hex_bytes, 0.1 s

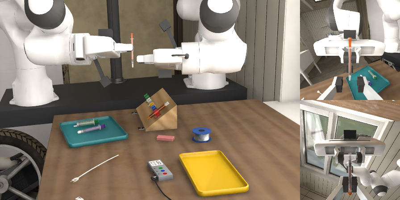R -65 164 1111, 100 0 -3, 3 26 96, 5. L -29 196 1101, -100 0 4, 4 26 97, 26. Camera 1162, -1 27 96, 100 3 0

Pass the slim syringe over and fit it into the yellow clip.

800800801800800800FFF7F97FC83F800800800AC1
